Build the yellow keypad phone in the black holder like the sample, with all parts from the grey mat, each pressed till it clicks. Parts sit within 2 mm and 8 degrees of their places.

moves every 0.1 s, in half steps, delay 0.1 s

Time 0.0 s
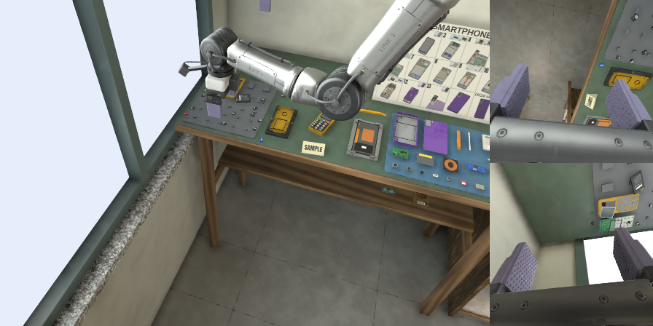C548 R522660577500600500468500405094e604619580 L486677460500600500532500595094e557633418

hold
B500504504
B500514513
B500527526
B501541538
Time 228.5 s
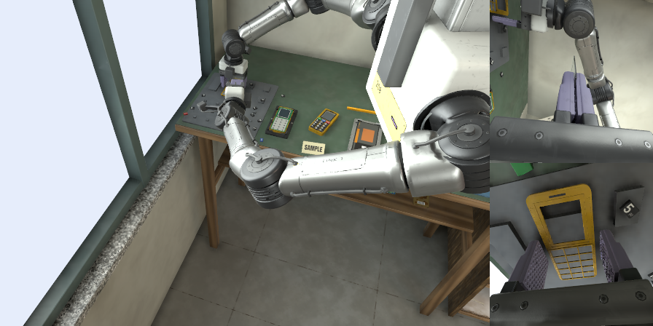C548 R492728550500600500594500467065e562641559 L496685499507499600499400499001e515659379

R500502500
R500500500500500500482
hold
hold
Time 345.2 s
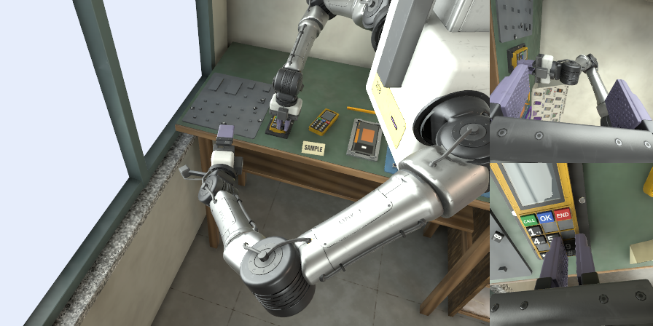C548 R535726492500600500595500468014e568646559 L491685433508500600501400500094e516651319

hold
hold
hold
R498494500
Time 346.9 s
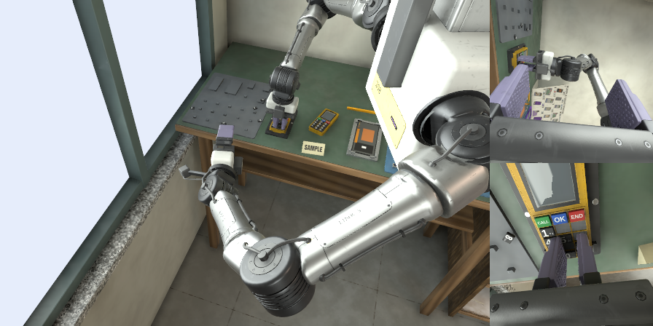C548 R533725494500600500595500468017e568645559 L491686433508500600501400500094e517651319

R468480507500512500500
R438490510500522500500
R415496513500532500500
R395500517500538500500
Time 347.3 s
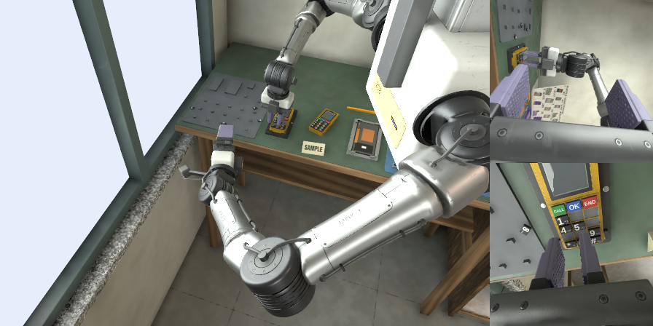C548 R526721495500600500591500459023e566644559 L491685434508500600500400500094e516651319

R387500519500542500500
R385498518500544500500
R389500517500542500500
R406506515500534502500
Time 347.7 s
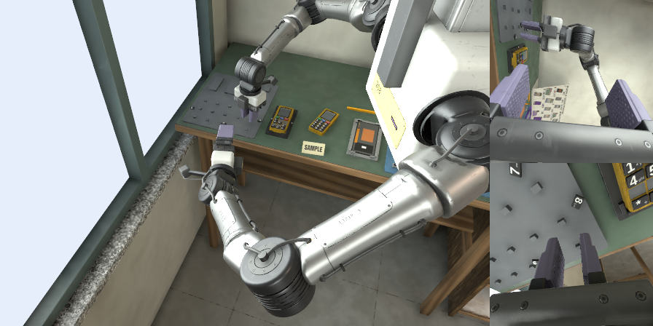C548 R504721499501600500575499434023e558649554 L491685433508500600501400500094e517651319

R427514512501526502500
R459518507502516500500e475510482
R481516504500508500500
R495510503
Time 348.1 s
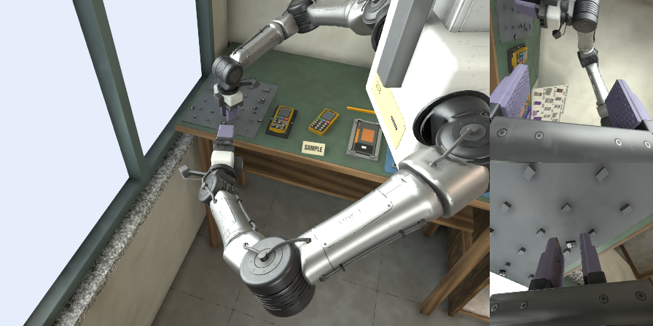C548 R488723502501600500561500421023e550653549 L491685433508500600500400500094e517651319

hold
hold
hold
R500510500
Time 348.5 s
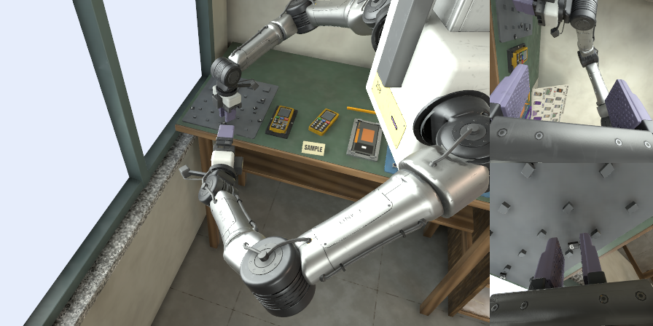C548 R487725502500600500560499420023e550653549 L491685433508500600500400500094e517651319

R502520500502498500500
R502522499
R502518499
R500514500
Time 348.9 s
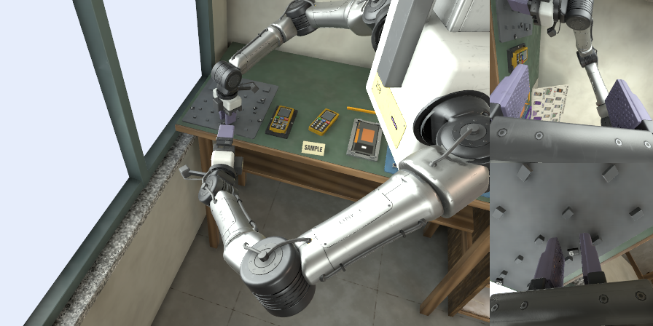C548 R488728502500600500561500421023e550655548 L491685433508500600500400500094e517651319

R500510502
hold
hold
R500500500500500500487
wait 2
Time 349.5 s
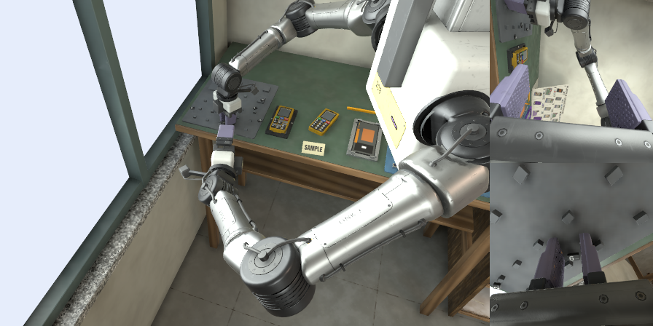C548 R488730502500600500561500421023e550656547 L491685433508500600500400500094e517651319

hold
hold
hold
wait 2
R500482500
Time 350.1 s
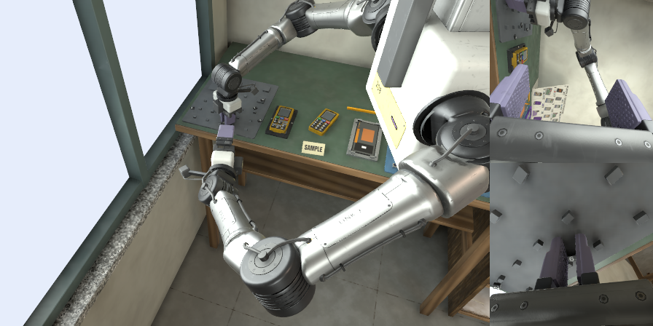C548 R488730502500600500561500421014e550656547 L491685433508500600500400500094e517651319

R504464501
R516456500500494500500
R533462497498488500500
R566476497498478500500
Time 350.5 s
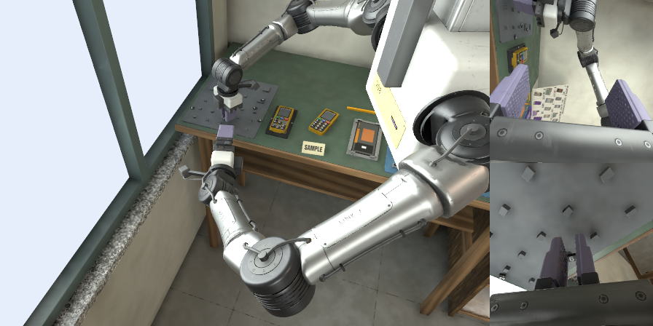C548 R489724502500600500562500421014e551653549 L491685433508500600501400500094e517651319

R595488497500468500500
R616498496500462500500
R620500495500460500500
R622500496500458500500
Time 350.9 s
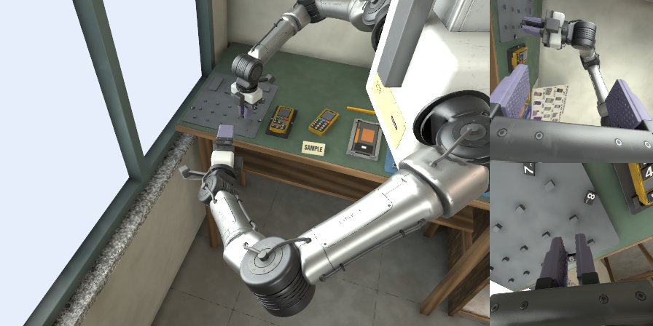C548 R507720501499600500577501436014e560646556 L491685433508500600500400500094e516651319

R620502495500460498500
R604506495499464498500
R581512496499472498500
R550516497500482500500
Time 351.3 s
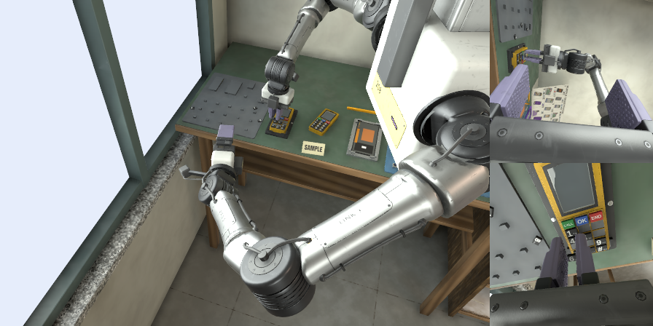C548 R531721500499600500592500460014e571639562 L491685433508500600500400500094e516651319

R523516497500492500500
R508512500
hold
hold
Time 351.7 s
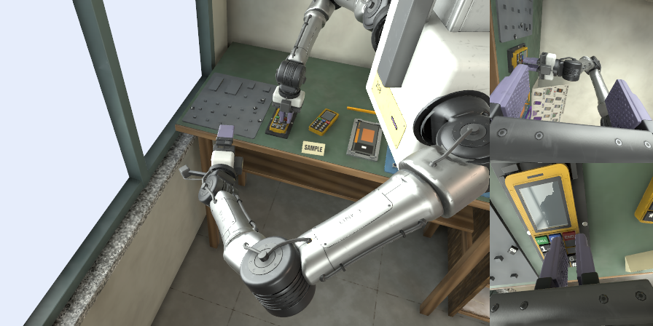C548 R538724499500600500595500468014e573639562 L491685433508500600501400500094e517651319

hold
R498504501
R498510501
R500510500
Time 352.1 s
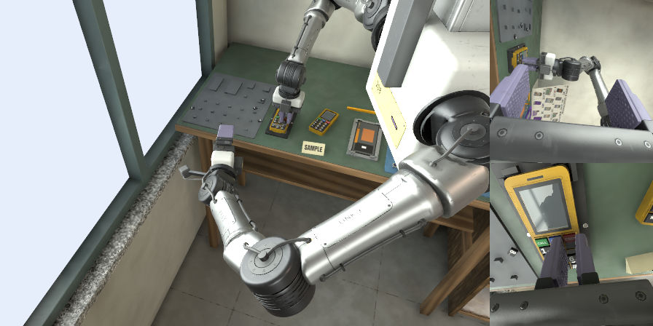C548 R538725499500600500595500468014e573639562 L491685433508500600500400500094e517651319

hold
hold
R500502500500500500514
R500502500500500500503
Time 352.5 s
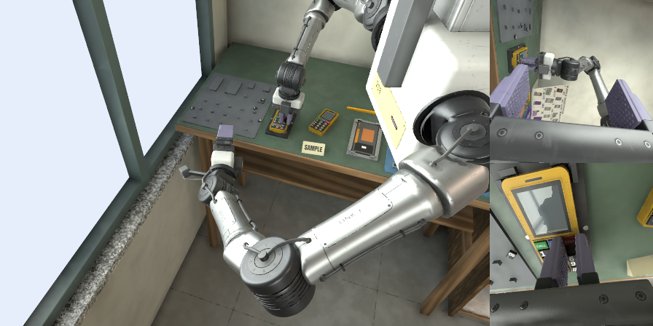C548 R538726499500600500595500468014e573640562 L491685433508500600500400500094e517651319

hold
hold
hold
hold
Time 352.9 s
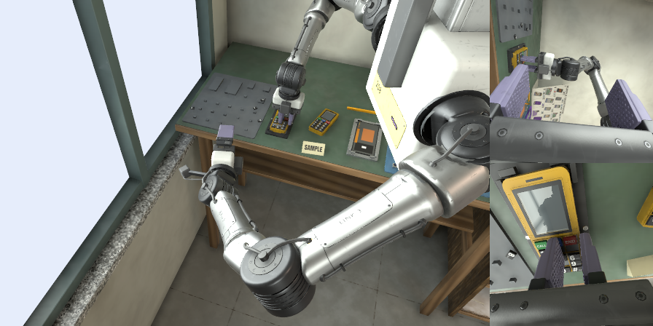C548 R538726499500600500595500468018e573640562 L491685433508500600501400500094e517651319

hold
hold
hold
R502494500
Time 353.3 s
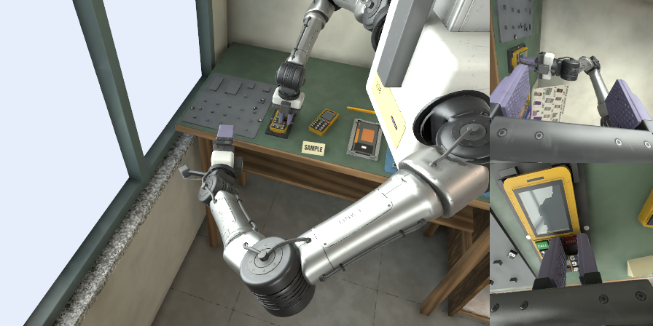C548 R538726499500600500595500468017e573640562 L491685434508500600501400500094e517651319

R499490498
R484490488
R472496479
R477504482
